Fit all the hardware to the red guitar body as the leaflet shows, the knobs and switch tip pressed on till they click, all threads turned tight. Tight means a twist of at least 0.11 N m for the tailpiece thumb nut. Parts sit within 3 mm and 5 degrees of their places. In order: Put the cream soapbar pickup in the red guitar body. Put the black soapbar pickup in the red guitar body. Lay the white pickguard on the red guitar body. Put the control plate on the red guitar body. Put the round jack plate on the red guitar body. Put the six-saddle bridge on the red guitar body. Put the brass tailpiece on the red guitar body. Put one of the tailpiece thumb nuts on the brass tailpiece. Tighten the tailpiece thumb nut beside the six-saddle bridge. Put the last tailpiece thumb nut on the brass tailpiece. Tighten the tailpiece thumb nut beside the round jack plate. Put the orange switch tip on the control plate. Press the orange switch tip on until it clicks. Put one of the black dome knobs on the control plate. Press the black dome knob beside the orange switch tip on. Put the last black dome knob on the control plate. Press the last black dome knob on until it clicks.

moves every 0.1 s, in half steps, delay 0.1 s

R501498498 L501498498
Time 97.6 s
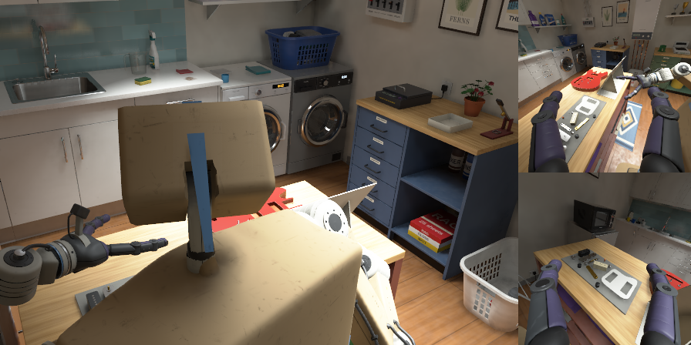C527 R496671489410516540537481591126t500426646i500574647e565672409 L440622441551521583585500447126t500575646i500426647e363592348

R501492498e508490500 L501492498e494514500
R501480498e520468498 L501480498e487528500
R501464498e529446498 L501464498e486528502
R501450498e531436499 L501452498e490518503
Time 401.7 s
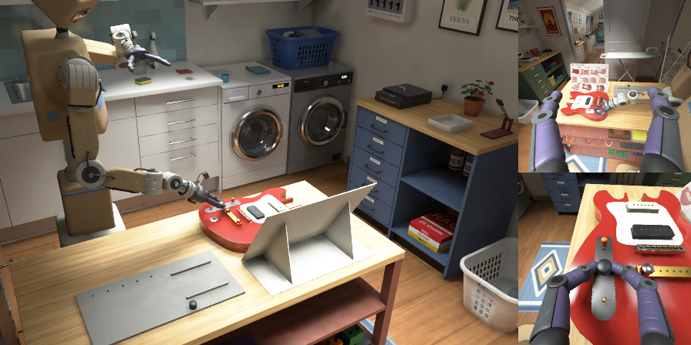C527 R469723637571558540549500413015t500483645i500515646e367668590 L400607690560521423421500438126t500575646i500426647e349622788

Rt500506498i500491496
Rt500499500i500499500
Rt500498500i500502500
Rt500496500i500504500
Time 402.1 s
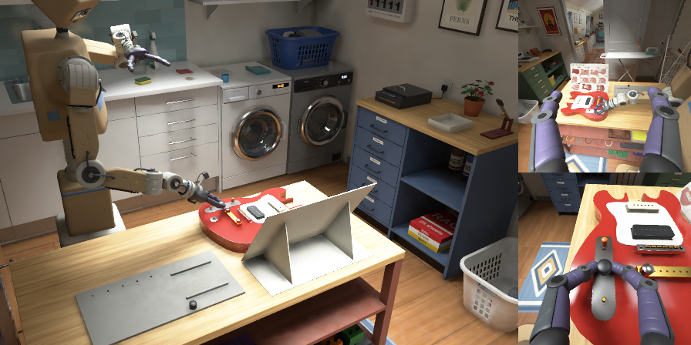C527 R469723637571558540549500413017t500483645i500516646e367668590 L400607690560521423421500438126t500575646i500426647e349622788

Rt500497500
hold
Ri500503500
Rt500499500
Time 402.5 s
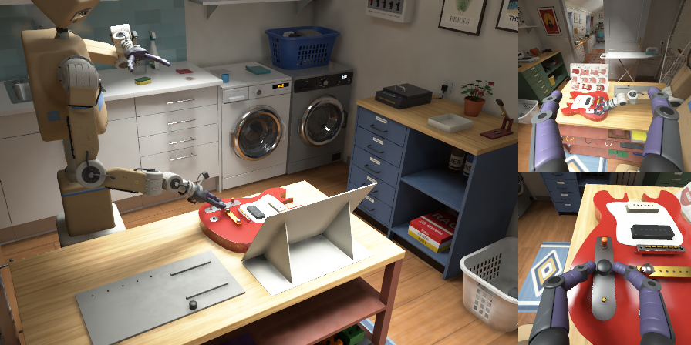C527 R469723637571558540549500413025t500479646i500521646e367668590 L400607690560521423421500438126t500575646i500426647e349622788

Rt500499500
Rt500499500
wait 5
R496478499
R493460498
R493470498
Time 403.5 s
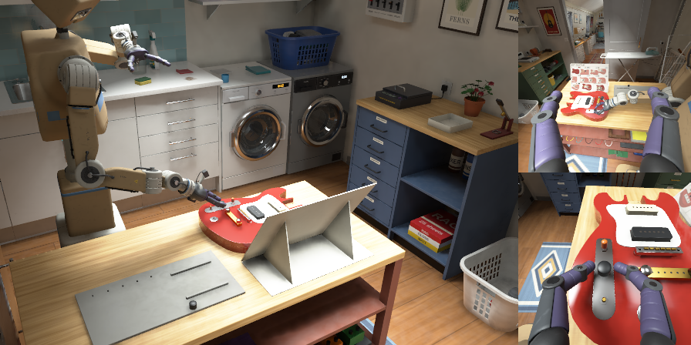C527 R469720637571558540549500413027t500478646i500522646e367668589 L400607690560521423421500438126t500575646i500426647e349622788

R496488499
hold
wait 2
R498496501t500504500i500496500
hold
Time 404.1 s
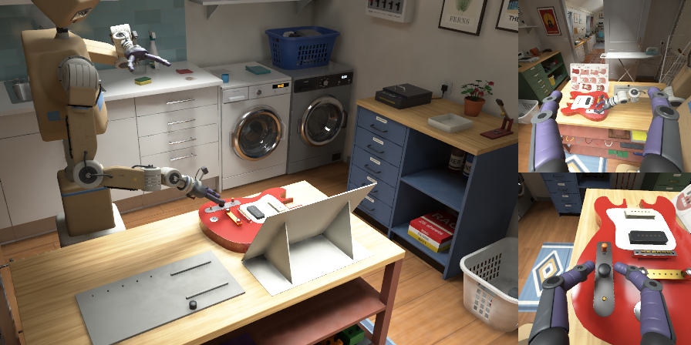C527 R468718636571558540549500413027t500478646i500522646e366668588 L400607690560521423421500438126t500575646i500426647e349622788

Rt500504500
Rt500504500i500496500
Rt500504500
Rt500504500i500496500
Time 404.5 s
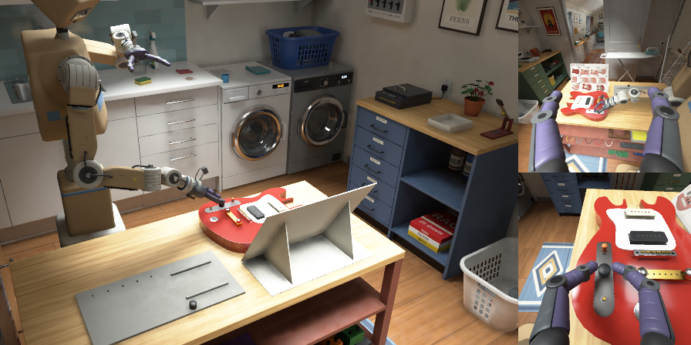C527 R468718636571558540549500413019t500482646i500518646e366668588 L400607690560521423421500438126t500575646i500426647e349622788

Rt500504500i500496500
Rt500504500
Rt500504500i500496500
Rt500504500i500496500
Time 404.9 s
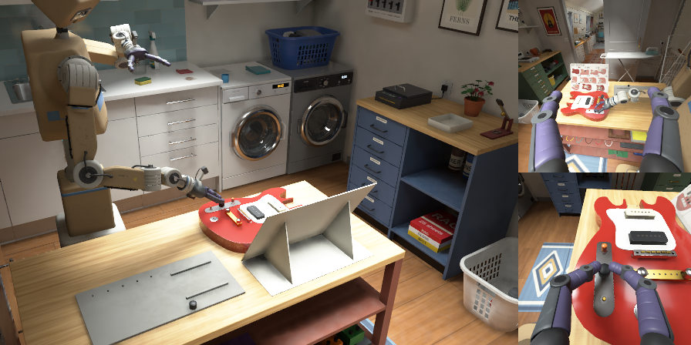C527 R468718636571558540549500413008t500488646i500513646e366668588 L400607690560521423421500438126t500575646i500426647e349622788

Rt500504500
Rt500504500i500496500
Rt500504500i500496500
Ri500496500
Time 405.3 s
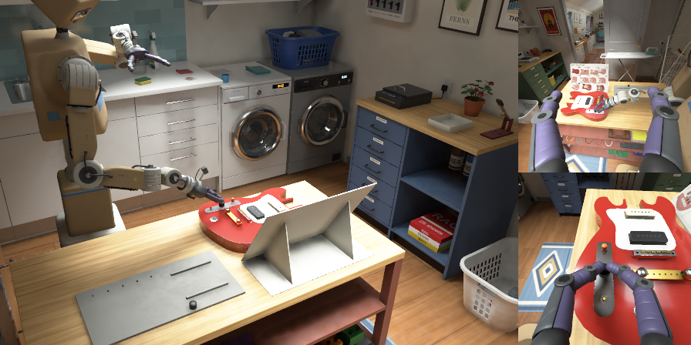C527 R468718636571558540549500413001t500492646i500510646e366668588 L400607690560521423421500438126t500575646i500426647e349622788

Ri500496500
Rt500504498i500494497
Rt500507497i500490495
Rt500504499i500495498
R498498501
R498500501
R498502501t500503498
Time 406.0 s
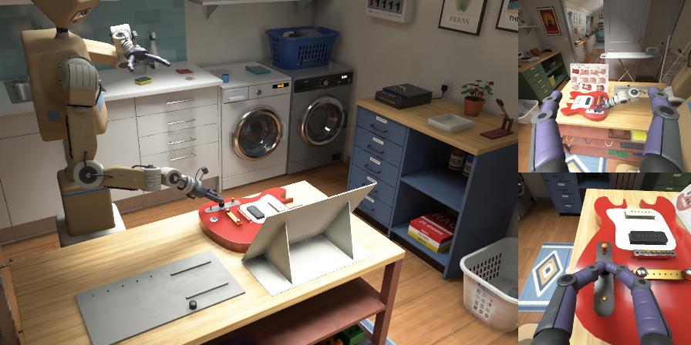C527 R468718636571558540549500413000t500494646i500507647e366668588 L400607690560521423421500438126t500575646i500426647e349622788

R498504499
R498504499
Rt500507497i500489495
Rt500518490i500474485
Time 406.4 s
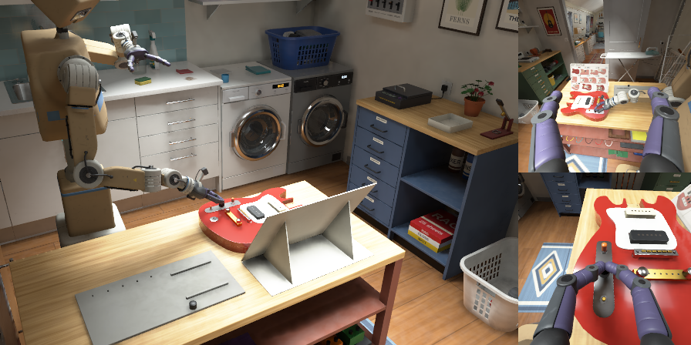C527 R469719636571558540549500413000t500494646i500507647e366668589 L400607690560521423421500438126t500575646i500426647e349622788

Rt500528482i500461472
Rt500530480i500459468
R498502499i500460469
R498506499
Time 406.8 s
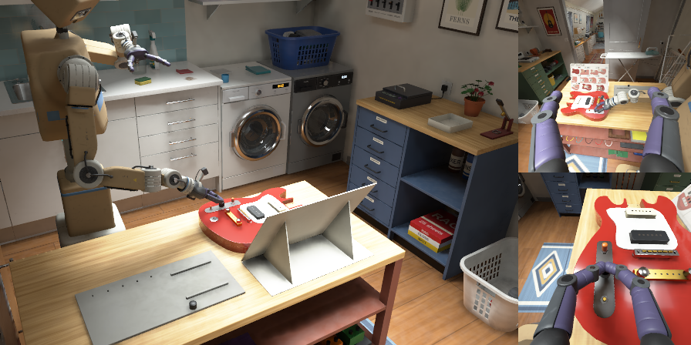C527 R469719637571558540549500413000t500496645i500506646e366668589 L400607691560521423421500438126t500575646i500426647e348622788

R498510499t500528481
R497516497
R497518497
R497518497
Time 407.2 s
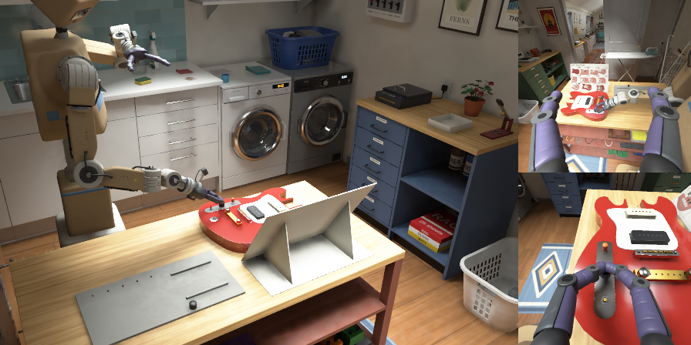C527 R469719637571557541549500413000t500496645i500505646e366668589 L400607691560521423421500438126t500575646i500426647e348622788

R497516497
R496508495
R496500495
R497498497
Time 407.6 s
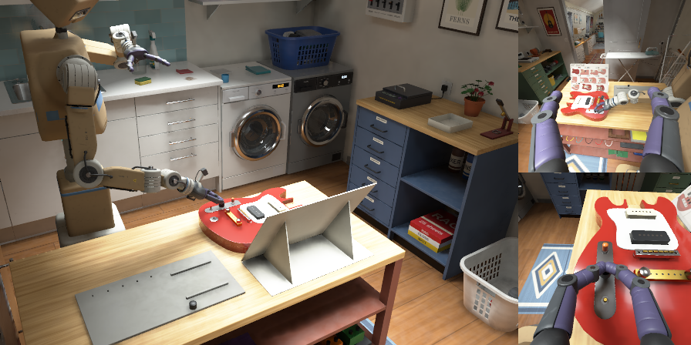C527 R469719637571557541549500413000t500496645i500506646e366668589 L400607691560521423421500438126t500575646i500426647e348622788

hold
hold
hold
hold
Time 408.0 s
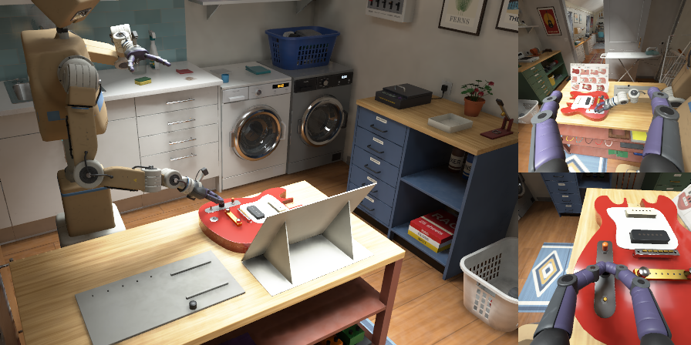C527 R469719637571558540549500413000t500496645i500506646e366668589 L400607691560521423421500438126t500575646i500426647e349622788

R498494499i500461470
R498488499t500517489i500472481
R498474499t500496498i500497496
R497464497t500480501i500517501
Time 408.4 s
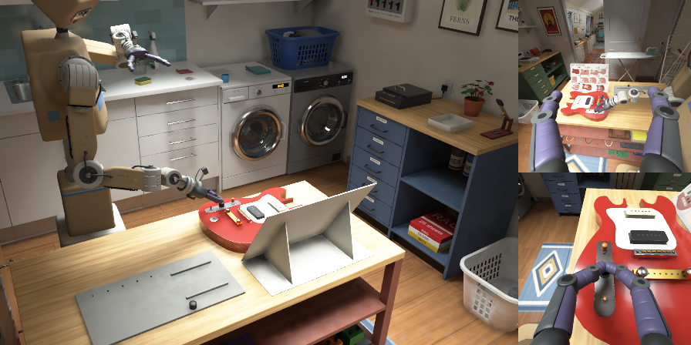C527 R468718636571558540549500413000t500495645i500506646e366668589 L400607690560521423421500438126t500575646i500426647e349622788

R496466480500508500500t500480501i500520501
R495472456500518500500
R490480428500528500500
R488488405500536500500
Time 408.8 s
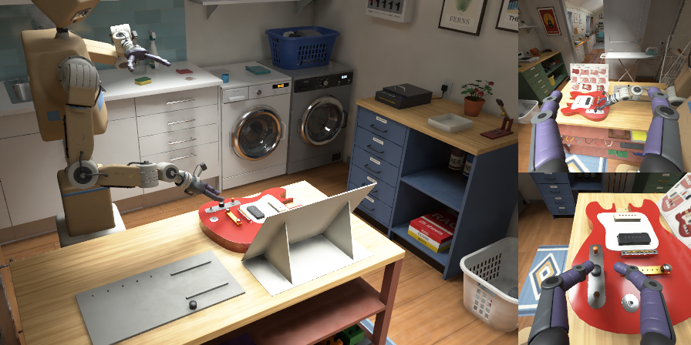C527 R468711629574559533541500409031t500475646i500523646e363667587 L400607690560521423421500438126t500575646i500426647e349622788

R487494391498542501500e458494494
R486498381498546501500
R487498374500548500500
R487498374500548500500
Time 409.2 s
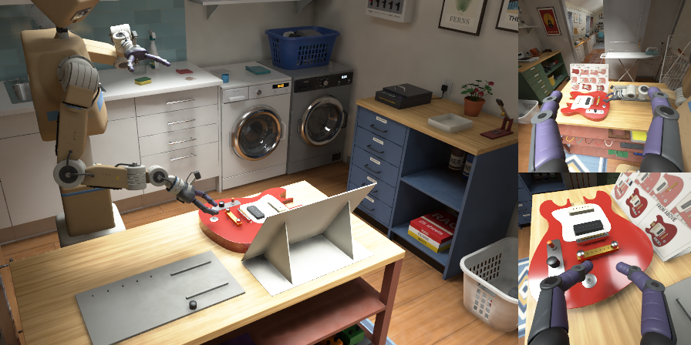C527 R465711605580559509511500401034t500474646i500525646e354666585 L400607690560521423421500438126t500575646i500426647e348622788

R487496374498550501500
R487498376498550501500
R488498378498548501500e508504506
R488498374499550502500
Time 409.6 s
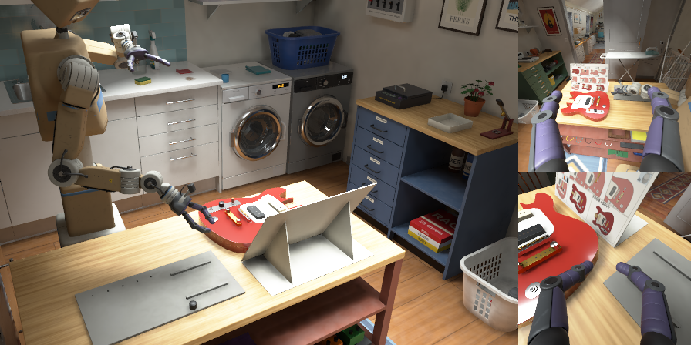C527 R463711577578560481476500403034t500474646i500525646e350666587 L400607690560521423421500438126t500575646i500426647e348622788

R490496371500550500500
R488496372500550500500
R488496374499548502500e546502494
R491498375501548502500e557500489
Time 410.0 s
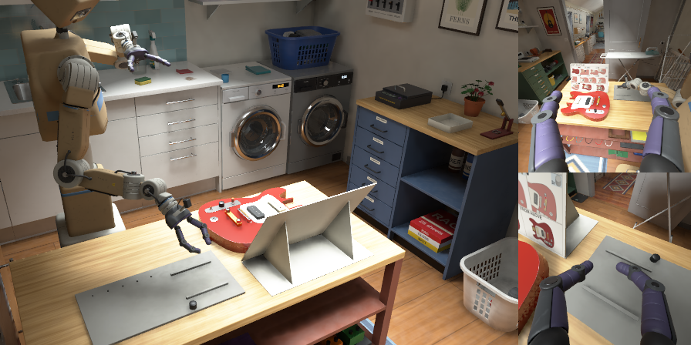C527 R460711549566561455443500418034t500474646i500525646e354667587 L400607690560521423421500438126t500575646i500426647e348622788

R491498375500550500500e567496486
R490504380500548500500e573492484
R491520396499540502500
R492534421499532502500
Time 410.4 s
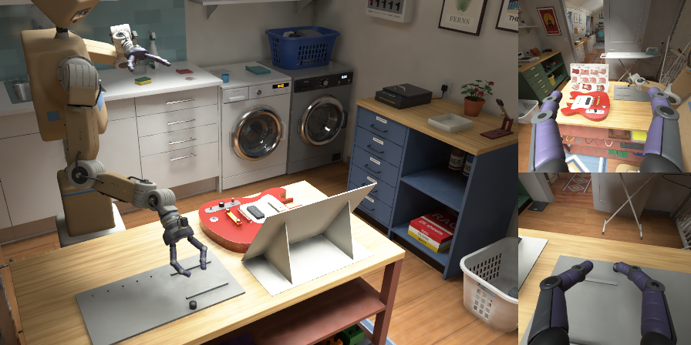C527 R458712522547561436419501441034t500474646i500525646e367666584 L401607690560521423421500438126t500575646i500426647e348622788

R495544449500520500500
R495544478500510500500
R496528495
hold
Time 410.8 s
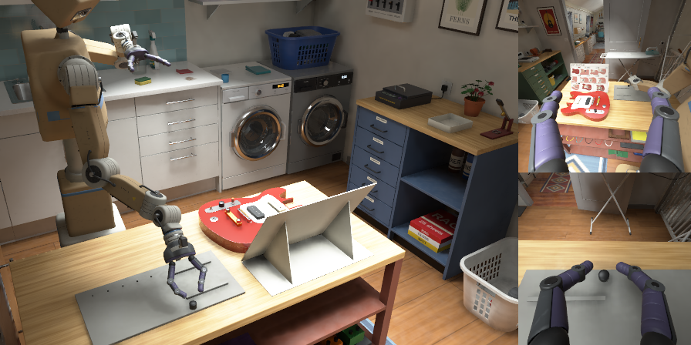C527 R457722512537562431412500452034t500474646i500525646e378664583 L401607690560521423421500438126t500575646i500426647e348622788

hold
hold
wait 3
R498522501
R499546502
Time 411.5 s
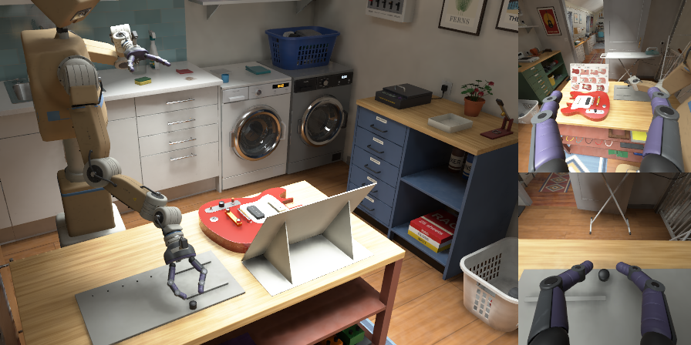C527 R457722512537562431412500452034t500474646i500525646e379664584 L400607690560521423421500438126t500575646i500426647e348622788

R499546502
R497530503
R496514501
hold
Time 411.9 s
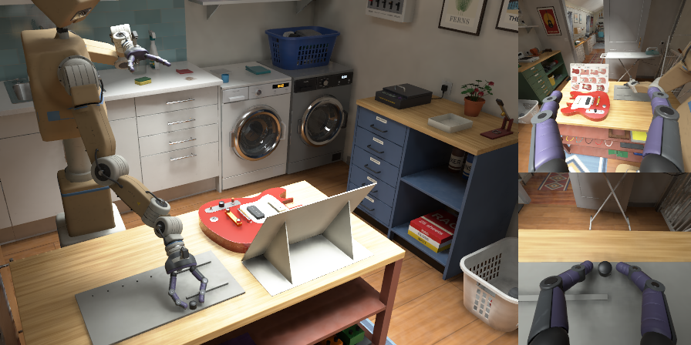C527 R457732512537561431412500452034t500474646i500525646e386663585 L401607690560521423421500438126t500575646i500426647e348622788

hold
hold
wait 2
Rt500511500i500489500
Rt500503499i500496499
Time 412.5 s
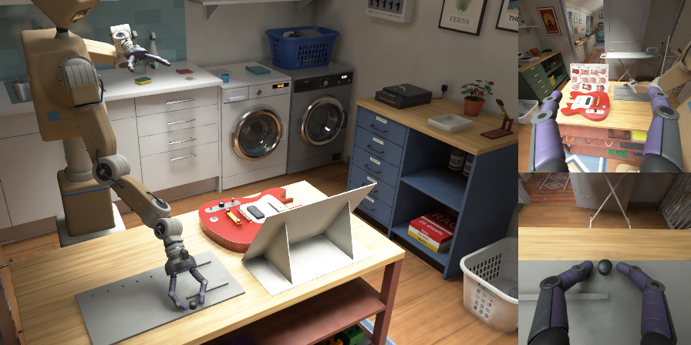C527 R457733512537562431412500452034t500475646i500525646e386662585 L400607690560521423421500438126t500575646i500426647e348622788

Rt500503500i500497500
Rt500504500i500496500
Rt500503501i500497501
Rt500504500i500496500
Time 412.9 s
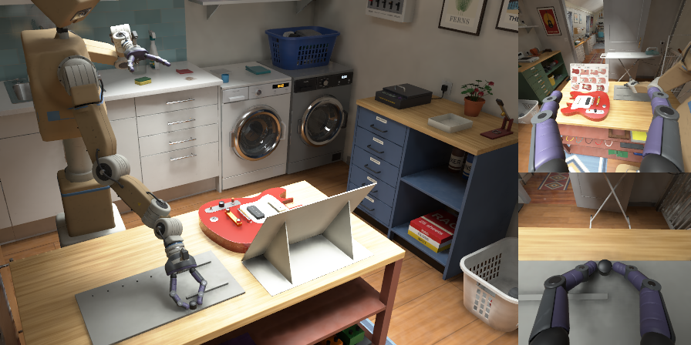C527 R457733512537562431412500452020t500482646i500519647e386662585 L400607690560521423421500438126t500575646i500426647e348622788

Ri500497499
Rt500507497i500490496
Rt500511495i500483493
Rt500512495i500482492
Rt500512496i500481493
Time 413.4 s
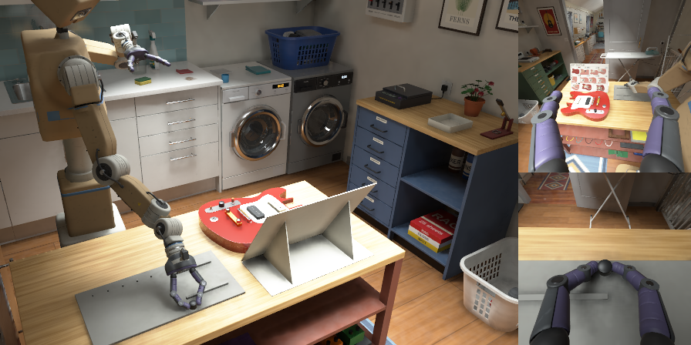C527 R457733512537562431412500452017t500484645i500517646e386662585 L400607690560521423421500438126t500575646i500426647e348622788

hold
hold
hold
R496488501
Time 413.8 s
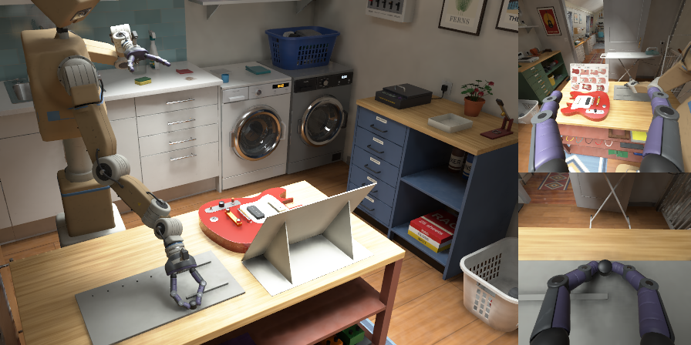C527 R457733512537562431412500452016t500484646i500517646e386662585 L400607690560521423421500438126t500575646i500426647e348622788

R496478501
R496468501
R499462502
R499474502e486502494
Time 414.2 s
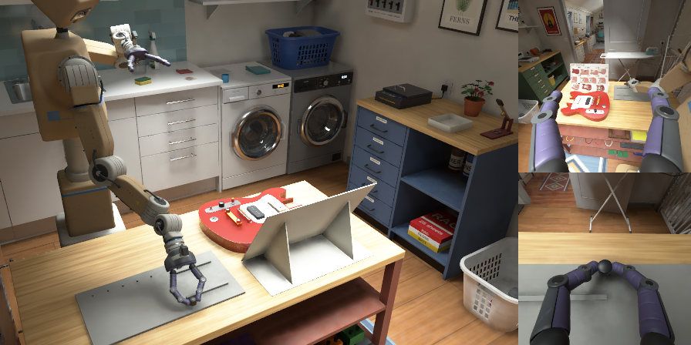C527 R457728512537562431412500452016t500484646i500517646e383663585 L400607690560521423421500438126t500575646i500426647e348622788

R498488501e496498493
hold
hold
hold
hold
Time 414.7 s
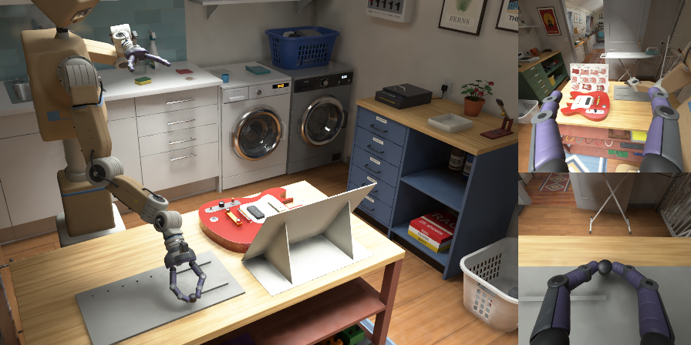C527 R457726512537562431412500452016t500484646i500517646e381664584 L400607690560521423421500438126t500575646i500426647e348622788

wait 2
R497472505
R497444511499498498500
R496430535499490498500
R496430562500484500500
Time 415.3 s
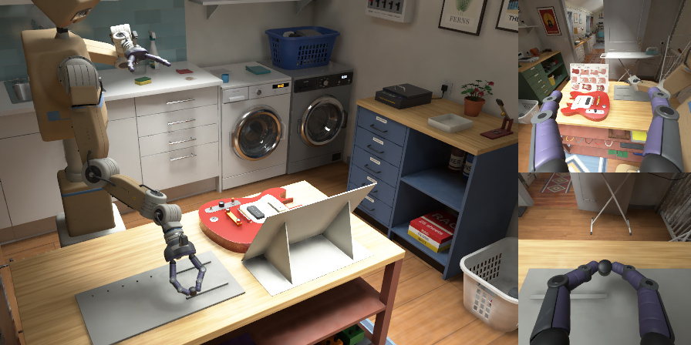C527 R457717516540561432414500450016t500484646i500517646e375665584 L401607690560521423421500438126t500575646i500426647e348622788

R497450593498476501500e438512511
R497474614498468499500e438510515
R497488626499464498500e440508523
R498494628500464500500e448506522
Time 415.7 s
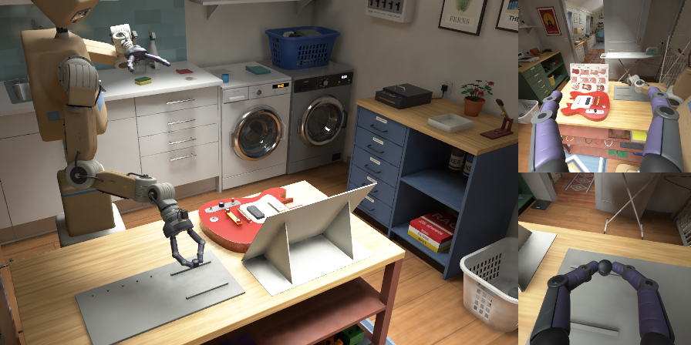C527 R457710535552561440424500435016t500484646i500517646e364667586 L400607690560521423421500438126t500575646i500426647e348622788

R498498630500462500500e454504520
R499498628499460498500e458502519
R499498628499460498500e463500516
R498498630500460500500e471500513
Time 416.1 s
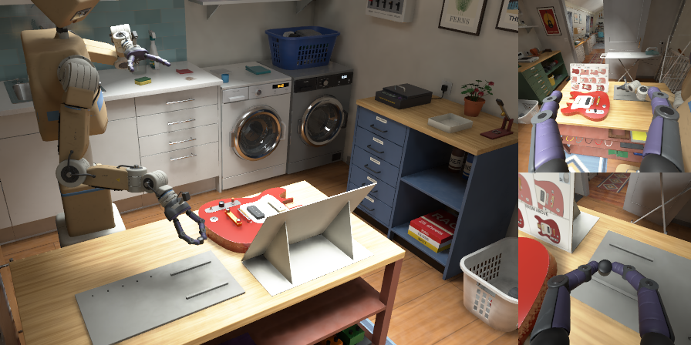C527 R458710564566561456445500416016t500484646i500517646e354668591 L400607690560521423421500438126t500575646i500426647e348622788

R499498626500460500500
R500498630500456500500
R499498628500456500500
R499500628502456501500
